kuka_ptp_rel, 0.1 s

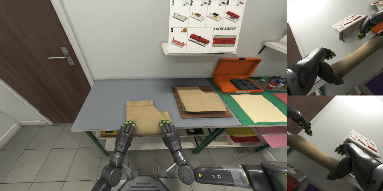R joints 34 48 -98 111 -83 -71 123, 390 -108 12, 83 29 -47, 44 15 88, 85, tips 15 -3 125, 21 96 125, 4 98 125, -12 98 121, -28 98 105. L joints -20 11 -24 110 33 18 -33, 387 64 12, 84 -26 -47, -45 14 -88, 85, tips 15 3 124, 21 -97 126, 4 -97 125, -12 -98 121, -28 -98 106. Torso joints 270. Base. Head 0 41. Camera 103 -1 583, 71 0 -70, 0 -100 0

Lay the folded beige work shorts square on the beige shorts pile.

R: PTP_REL {A1 0.36, A2 -0.09, A3 0.33, A4 -0.25, A5 0.40, A6 0.50, A7 0.14}
R: GRIP(82.6)
R: SET_thumb({thumb_x 0.0, thumb_y 2.3, thumb_z 1.0})
R: SET_index({index_x 0.0, index_y -2.1, index_z -1.0})
R: SET_ring({ring_x 0.0, ring_y -1.8, ring_z 0.0})
L: PTP_REL {A1 0.60, A2 -0.12, A3 0.11, A4 -0.40, A5 0.08, A6 -0.25, A7 0.13}
L: GRIP(82.1)
L: SET_thumb({thumb_x 0.1, thumb_y -2.6, thumb_z 0.0})
L: SET_ring({ring_x 0.6, ring_y 1.1, ring_z 0.0})
